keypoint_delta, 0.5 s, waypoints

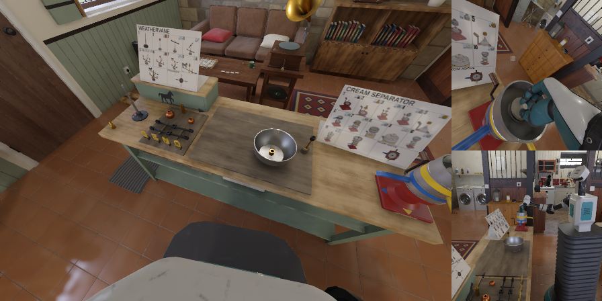R 762 445 238, 2 100 3, 98 -3 18, 5, tips 15 36 124, 24 57 125, 6 55 124, -10 43 56, -22 42 51. Base. Camera 678, -1 80 60, 100 1 0

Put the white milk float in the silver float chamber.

R500484500490500498510500502t500494500i500506500m500506500r500500500l501499500 B500500500
